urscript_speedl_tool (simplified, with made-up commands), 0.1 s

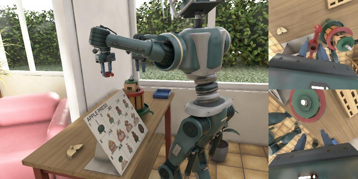R 23 322 1452, 0 100 0, -64 0 77, 50. L -183 294 1282, 0 100 0, 78 0 63, 34. Base. Camera 648, -2 30 95, 100 6 0

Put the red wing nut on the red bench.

right: speedl(in_tool([0.225, 0.000, 0.012, 0.00, 0.00, 0.00]), a=5)
right: rq_move(138)
left: speedl(in_tool([0.001, -0.165, 0.167, 0.00, 0.00, 0.00]), a=5)
left: rq_move(255)
set_base([0.000, 0.000, 0.00])
